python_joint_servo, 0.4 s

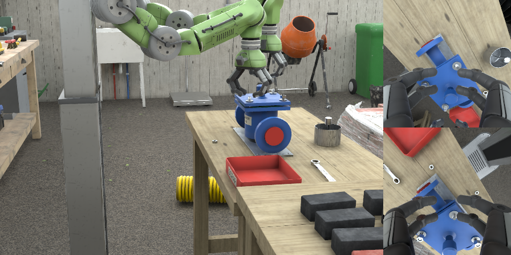R joints -18 -33 72 71 125 141 -1, 407 -93 983, 0 -1 -100, -81 59 -1, 34, tips 18 -25 130, 18 25 131, -18 25 131, -18 -25 131. L joints -17 -5 64 51 123 144 -75, 506 69 1012, -1 0 -100, 82 -57 -1, 34, tips 18 25 130, 18 -25 131, -18 -25 130, -18 25 131. Torso joints 830. Base. Camera 0 -1634 1315, 14 95 -26, 99 -14 -1
right.servo_j([-0.317, -0.575, 1.251, 1.237, 2.173, 2.467, -0.013])
right.gripper.move(0.034)
right.move_thumb(0.018, -0.025, 0.130)
right.move_index(0.018, 0.025, 0.131)
right.move_middle(-0.018, 0.025, 0.131)
right.move_ring(-0.018, -0.025, 0.131)
left.servo_j([-0.294, -0.091, 1.124, 0.890, 2.149, 2.510, -1.310])
left.gripper.move(0.034)
left.move_thumb(0.018, 0.025, 0.130)
left.move_index(0.018, -0.025, 0.131)
left.move_middle(-0.018, -0.025, 0.130)
left.move_ring(-0.018, 0.025, 0.131)
torso.move(0.830)
base.move(0.000, 0.000, 0.000)

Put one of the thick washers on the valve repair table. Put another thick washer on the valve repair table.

right.servo_j([-0.397, -0.527, 1.225, 1.243, 2.134, 2.523, 0.182])
left.servo_j([-0.262, 0.066, 0.959, 0.829, 2.267, 2.346, -1.346])
